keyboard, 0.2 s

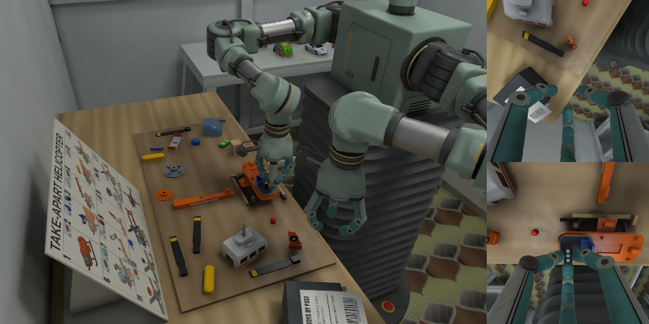R 85 602 756, -1 100 1, 13 -1 99, 11, tips 0 -14 147, 12 7 147, -11 6 146. L 186 529 536, -1 100 0, 21 0 98, 38, tips 0 27 147, 23 -14 147, -23 -13 147. Base. Camera 686, 1 58 81, 100 -2 0

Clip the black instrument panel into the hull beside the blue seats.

R> d1 f3 k1 e1 x11
